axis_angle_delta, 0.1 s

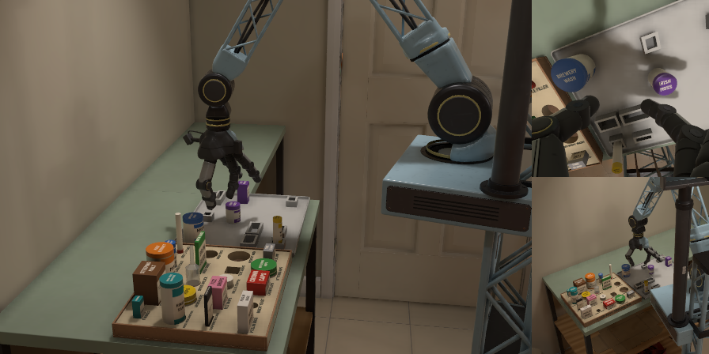R 608 127 109, -1 1 -100, -14 -99 0, 57, tips 0 -41 176, 30 125 157, 0 39 178, -30 125 157. Camera -118 1474 717, 38 -86 -34, -91 -40 -1

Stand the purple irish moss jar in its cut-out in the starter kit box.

position: 0.5 -5.1 -1.3; rotation: -0.03 -0.01 -1.00 15.0; gripper: 5.7; thumb: 0.0 0.0 0.0; index: 0.0 0.0 0.0; middle: 0.0 0.0 0.0
